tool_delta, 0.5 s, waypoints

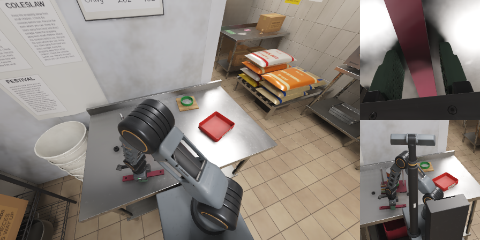R -196 733 257, 0 100 0, -17 0 99, 44. Base. Head -18 48. Camera 747, 0 75 66, 100 0 0

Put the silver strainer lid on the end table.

R491594346 B500500500
